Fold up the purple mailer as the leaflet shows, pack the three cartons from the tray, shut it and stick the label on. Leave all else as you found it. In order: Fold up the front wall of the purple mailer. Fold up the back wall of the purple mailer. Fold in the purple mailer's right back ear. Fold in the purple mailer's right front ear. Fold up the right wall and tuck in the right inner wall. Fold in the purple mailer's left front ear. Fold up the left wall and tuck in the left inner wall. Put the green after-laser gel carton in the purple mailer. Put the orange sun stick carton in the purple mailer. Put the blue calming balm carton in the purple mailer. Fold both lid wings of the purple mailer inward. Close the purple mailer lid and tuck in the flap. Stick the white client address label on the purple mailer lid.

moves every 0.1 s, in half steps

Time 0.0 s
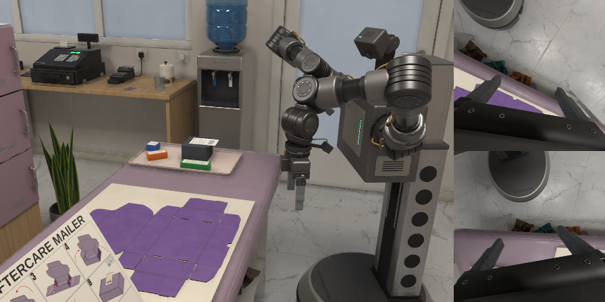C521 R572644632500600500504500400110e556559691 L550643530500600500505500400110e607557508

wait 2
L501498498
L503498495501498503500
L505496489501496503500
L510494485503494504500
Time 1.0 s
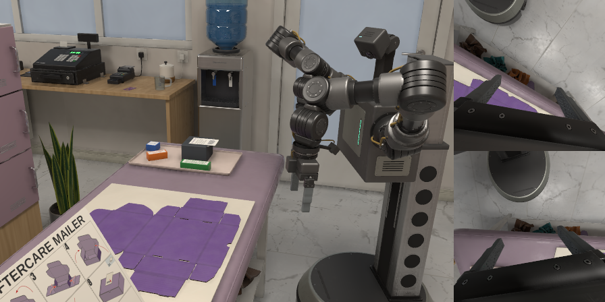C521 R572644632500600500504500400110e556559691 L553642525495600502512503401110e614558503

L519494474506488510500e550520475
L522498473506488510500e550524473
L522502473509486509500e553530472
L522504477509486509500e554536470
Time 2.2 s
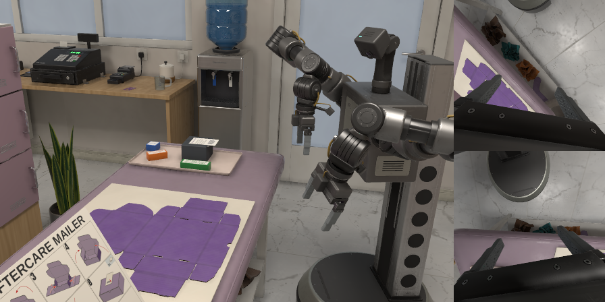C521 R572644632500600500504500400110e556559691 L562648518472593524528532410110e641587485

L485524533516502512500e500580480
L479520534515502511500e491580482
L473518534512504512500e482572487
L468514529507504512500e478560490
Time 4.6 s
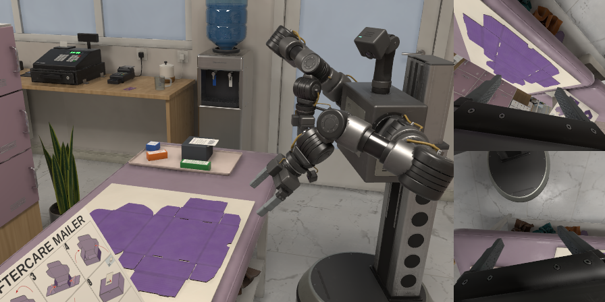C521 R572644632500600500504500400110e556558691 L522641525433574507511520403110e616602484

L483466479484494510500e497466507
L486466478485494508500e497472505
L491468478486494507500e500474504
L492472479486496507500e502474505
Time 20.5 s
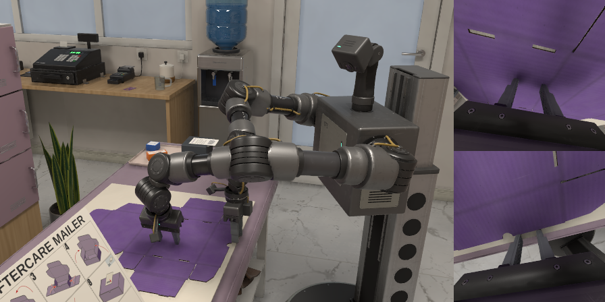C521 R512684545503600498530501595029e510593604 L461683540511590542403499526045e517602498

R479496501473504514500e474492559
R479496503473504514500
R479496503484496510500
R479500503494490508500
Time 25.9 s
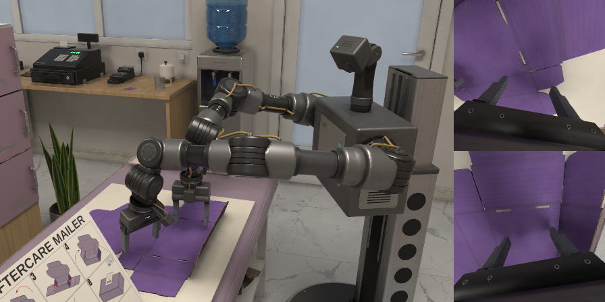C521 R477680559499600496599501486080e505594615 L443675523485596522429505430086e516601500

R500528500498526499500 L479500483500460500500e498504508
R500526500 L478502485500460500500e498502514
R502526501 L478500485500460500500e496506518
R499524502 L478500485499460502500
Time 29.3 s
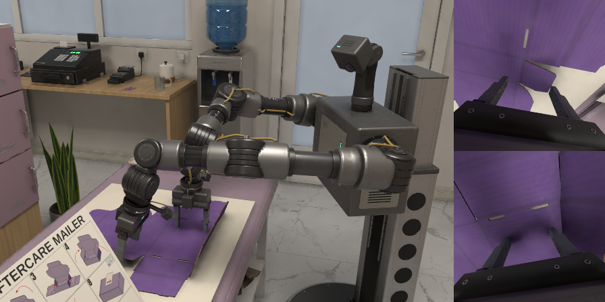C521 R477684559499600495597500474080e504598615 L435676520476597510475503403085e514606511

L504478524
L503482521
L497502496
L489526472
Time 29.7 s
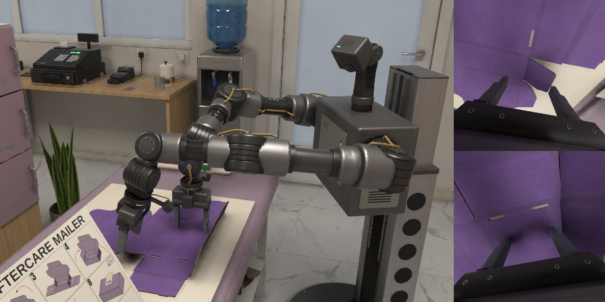C521 R477684559499600495597500474080e504598615 L436674521476597510474504403084e514604511

L485552471
L488558488502500501491
L494536504e499520497
L495498506500500500478e500494500
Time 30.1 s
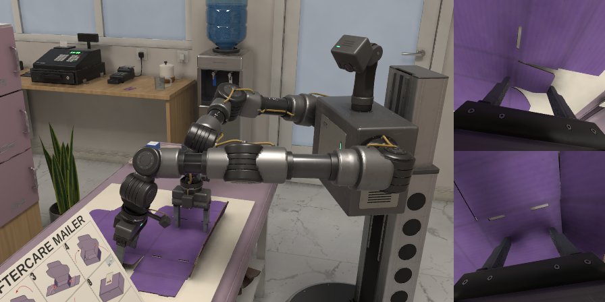C521 R477684559499600495597500474080e504598615 L434681517475596510475504403070e513610512

L499474517
L502466528502502496477
R500526500 L502462532
R499526502 L506472543504502497470
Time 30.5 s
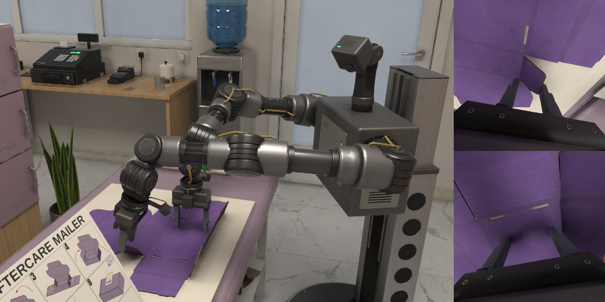C521 R477684559499600495597500474080e504598615 L435673520476597510475503403034e514606515

L503486537
L499504526501500498484
R501526503 L490524517497500501500
L479534512493498501500
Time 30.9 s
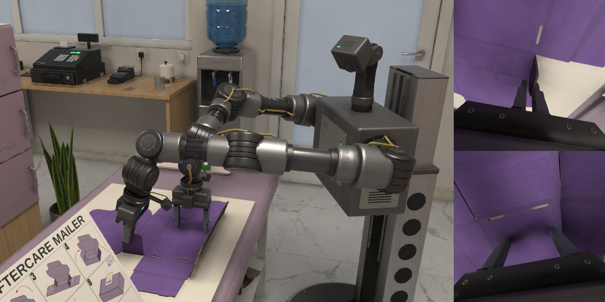C521 R477684559498600495597500474080e504598615 L434674525475597509475502403011e514605518

L480528504
hold
hold
hold
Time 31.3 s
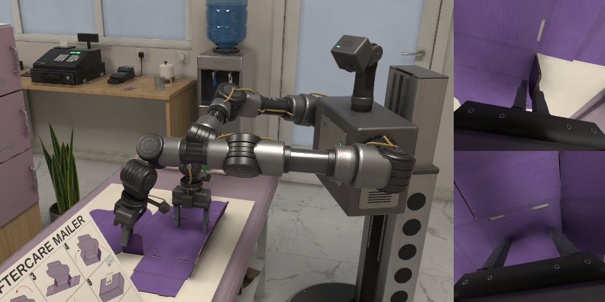C521 R477684559498600495597500474080e504598615 L432676526475597507476501403011e513609523

hold
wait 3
L496502500498500499497
hold
hold
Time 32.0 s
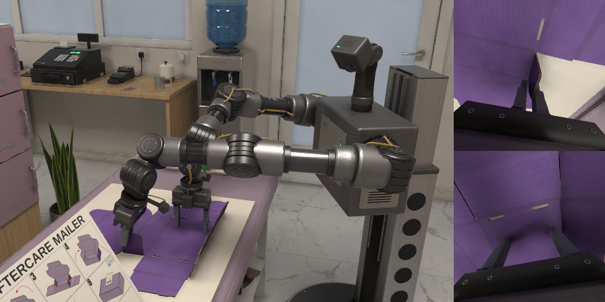C521 R477684559498600495597500474080e504598615 L432676526475597506476500403011e513609524

hold
hold
hold
L498502499500500500497
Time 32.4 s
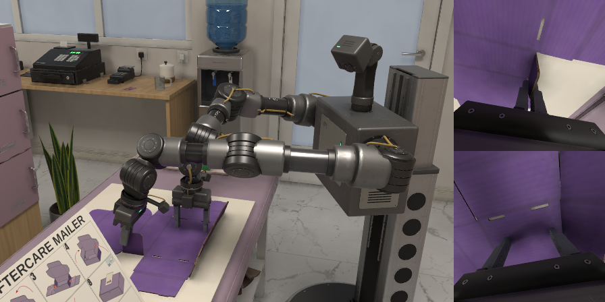C521 R477684559498600495597500474080e504598615 L432676526475597506476500403006e513609524

hold
hold
hold
hold
L496502498500500500506
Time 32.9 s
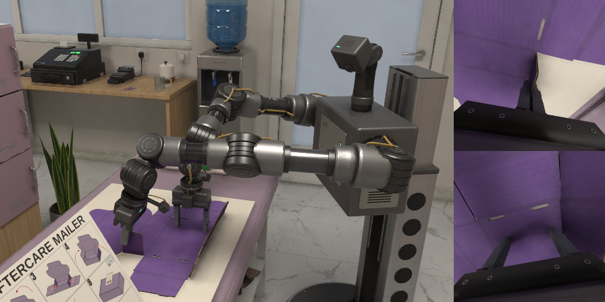C521 R477684559498600495597500474080e504598615 L432676526475597506476500403003e513609523

hold
L499502497
L507496494499500502500e501478461
L520486492e505458420
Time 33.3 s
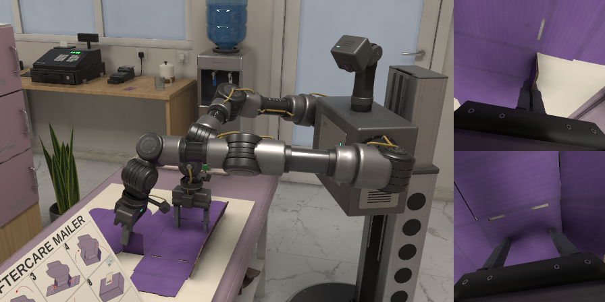C521 R477684559498600495597500474080e504598615 L433676526473596506476500403003e513608521

L532478489499500502500e511456388
L542474487501502503500
L545478488501502503500
L550484488502502501500
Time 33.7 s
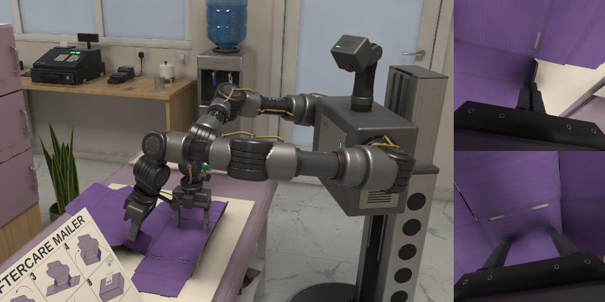C521 R477684558499600495597500475080e504598615 L440671523469595507477500403003e516601499

L553492487500502500500
R498526504 L553502487500504500500
L553512487500504500500
L551520486500502500500
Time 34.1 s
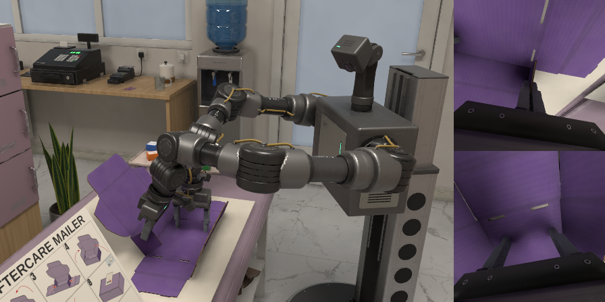C521 R477684558499600495597500475080e504598615 L449670521466594509476500403003e521601483

L550528488500502500500
L545536488498502499500
L538544489
L528550491
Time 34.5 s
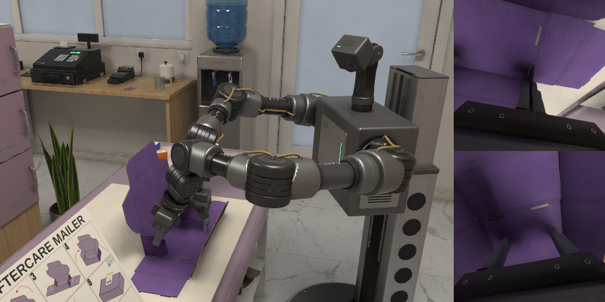C521 R477684558498600495597500475080e504598615 L457674519463593509476500403003e525604473

L518556495
L511558496498500495500
L503556499
L500554500e496518505
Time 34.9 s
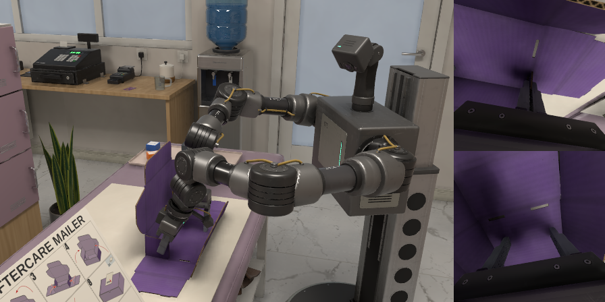C521 R477684558498600495597500475080e504598615 L459679519463593509475500403003e526608471

L499552502
L497550501
L497542501
hold
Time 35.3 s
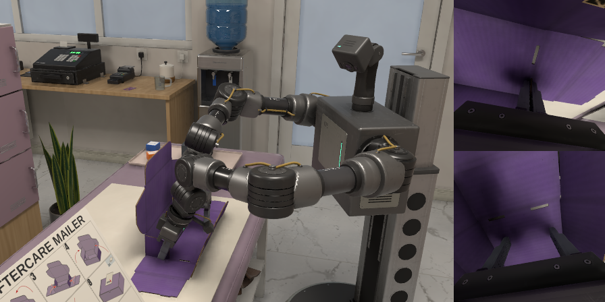C521 R477684558498600494597500475080e504598615 L459683519464593509476500403003e526609471

hold
R505498527488498503500 L498528499499500497490
R513474553472496507497
R514460573463496509500
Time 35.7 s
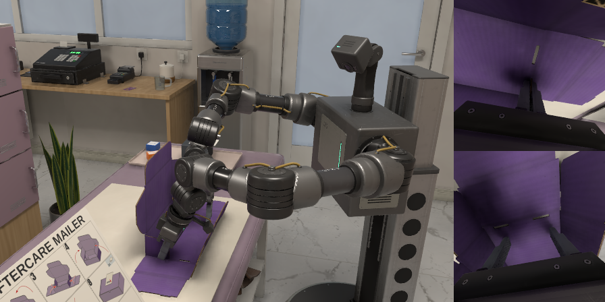C521 R479681565495599483597500476079e500597628 L459683519464593509476500403003e526609471

R514460578458496509494
R513472579458498509500
R512482583459498507497e515528682
R505486587462500506500
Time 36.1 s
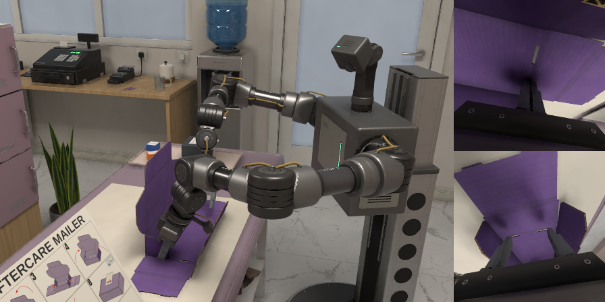C521 R482675581490590457597501477071e499599665 L459683519464593509476500403003e526609471

R495488586463500507500 L497528501500500496500
R465496583473500505500 L496530500498500490500
R436508569 L496530500496500485500
R430522526496498500500 L496530500495500478500
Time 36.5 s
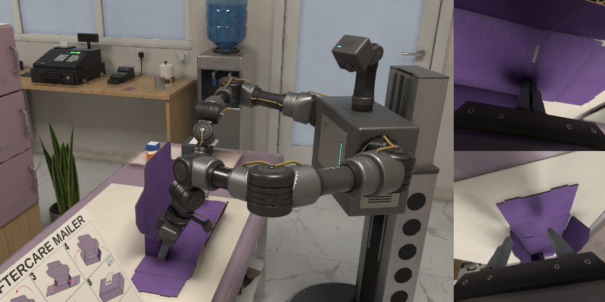C521 R475674596486582444597501477071e507607690 L459683519467594508476500403003e526609472

R442534486 L496532500494500475500
R462540458 L496532500494500475500
R480536449e478512449 L495532502495500478500e473496558
R508526460 L495532502495500478500e473492560
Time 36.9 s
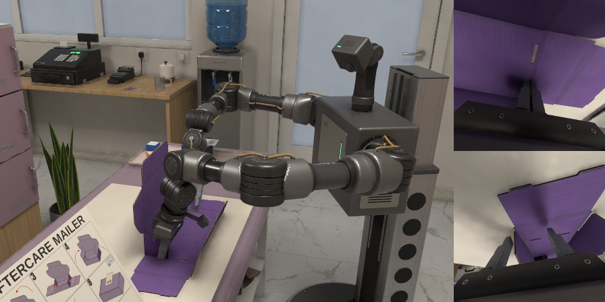C521 R469680588487582444598500478071e503610683 L459684519478597506475500403003e522607479

R533512473 L495532502495500478500e476492560
R543504474 L495530502497500483500
R540504466
R529506454500500500500
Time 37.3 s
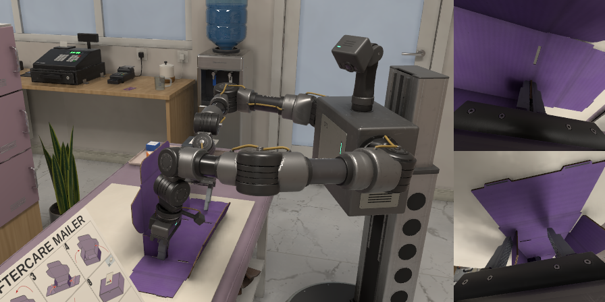C521 R478681583486582444597501477071e502611681 L459684519484599504475500403003e520604485

R519506447501500503500
R511506443503500504500
R505508443502500505508
R493508444501500507500
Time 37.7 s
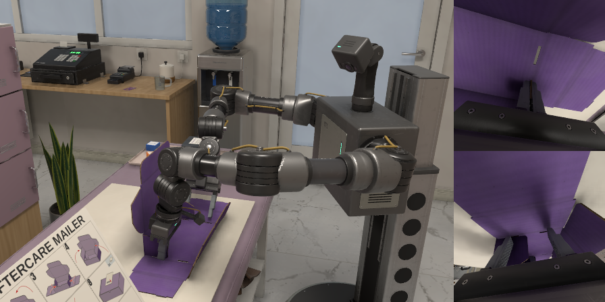C521 R480681572483582445597505477071e499611671 L459684519484599504475500403003e520604485

R481510447501500507524
R466508455502498505500e491496449
R456508466500498504500e494494462
R467506480501500503500e497498479
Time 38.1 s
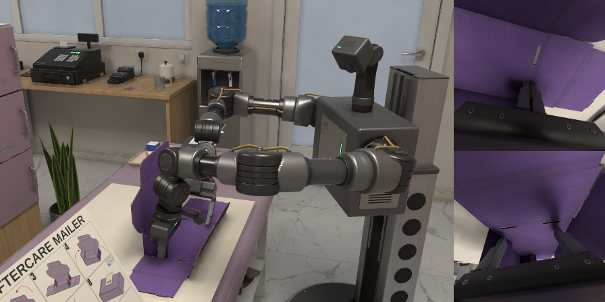C521 R475682565480582445597509478095e498611662 L459684519484599504475500403003e520604485

R481504493501502503481e499498493
R498484504
R507460512499500502470
R513438519499500497500
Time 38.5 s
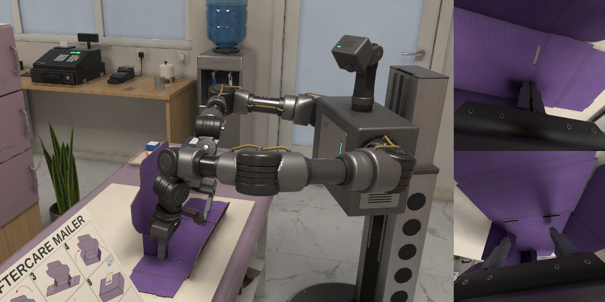C521 R476676566479581446597510478073e498608662 L459684519484599504475500403003e520604485

R519434525498500490475
R534436527501500485500
R552448527506500483489
R574468522513500486500e511444501
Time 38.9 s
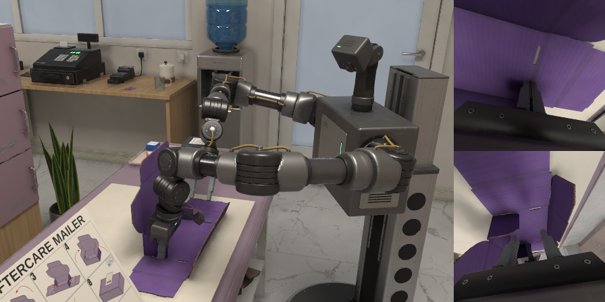C521 R485664571486583447597502477045e500599668 L459684519484599504475500403003e520604485

R592488517519500489490
R601498517521500492500
R603500516523498493490
R605498517523498493500
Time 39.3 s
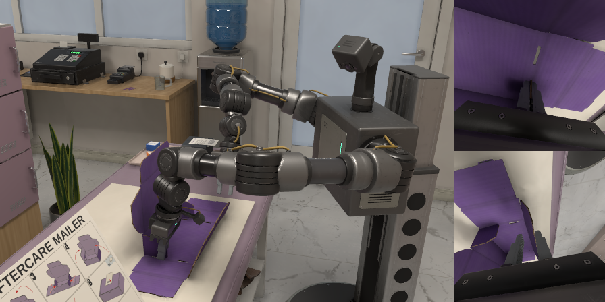C521 R505662574490590459597501477024e501590663 L459684519484599504475500403003e520604485

R597500515523500493500
R563502512e511458459
R524504505508500497500e505478480
hold
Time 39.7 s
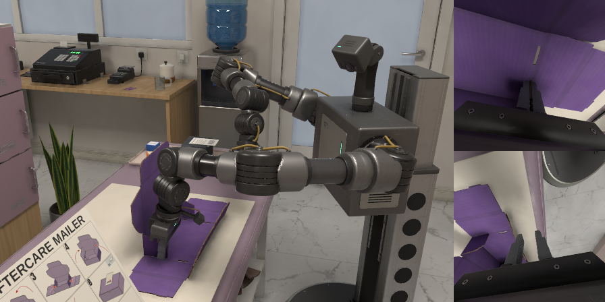C521 R516661576491594467597501477024e503582656 L459684519484599504475500403003e520604485

hold
hold
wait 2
R495504497
hold
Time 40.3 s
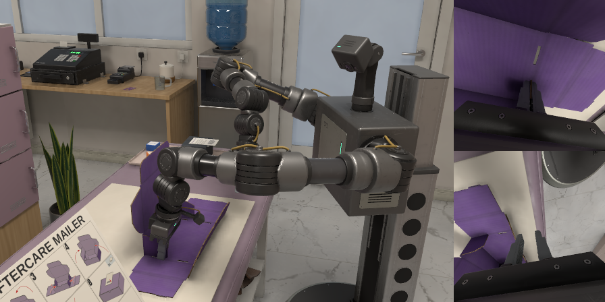C521 R516662576492594467597501477024e503582655 L459684519484599504475500403003e520604485

R495504497
hold
hold
R497538496 L497530501498500490500
R500572491499502497500 L497530501496500485500
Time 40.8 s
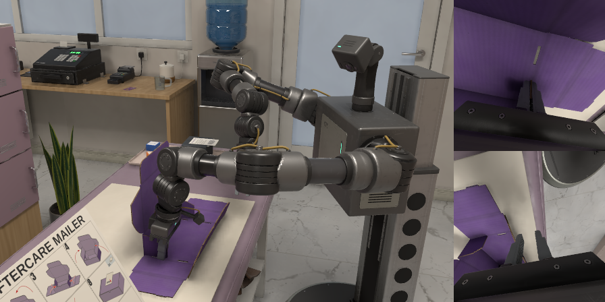C521 R517666576492594467597501477024e502584654 L459684519485599504475500403003e520604486

R501594489499504497500 L497532501495500482500e482504551
R494590490499506497500 L497530501495500482500e483498554
R476568500 L496530500498500486500
R455542510500502500515
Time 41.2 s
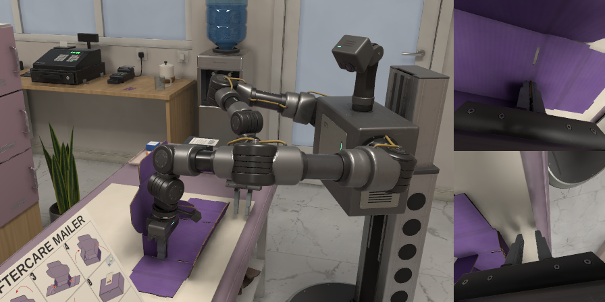C521 R515681575492594467597499474024e498597651 L459684519492600502475500403003e518602492

R446518516
R448508515500500500539
R453504506
R454504494501500498540
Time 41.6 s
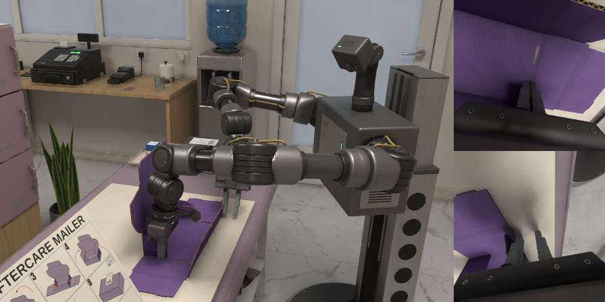C521 R506682577491594467597500474028e498600657 L459684519492600502475500403003e518602492

R457504473501500498540
R460504459500500500540e498496466
R462504449500500500535
R461504446
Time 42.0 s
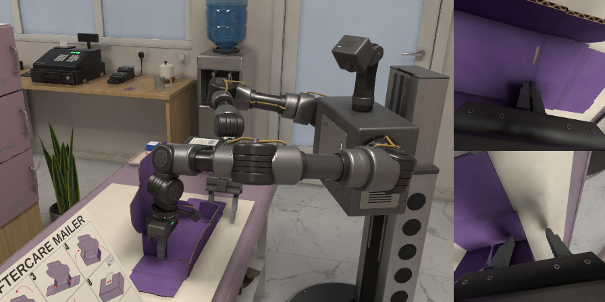C521 R499682569491594467597500474071e498600652 L459684519492600502475500403003e518602492

R464504450
R470504457498500499462
R478504467
R482504472500500500460
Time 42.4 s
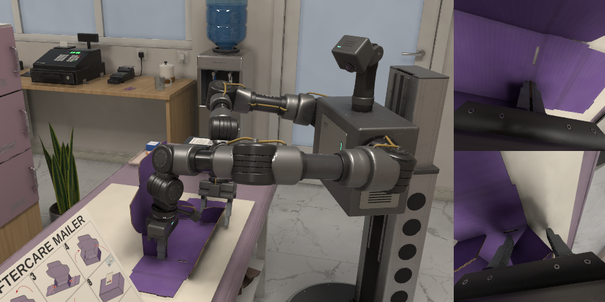C521 R495682562492594467597499474060e498601644 L459684519492600502475500403003e518602492

R487504476500500500460
R489502481500500500490
R492504489501500498476
R493502497501500498490
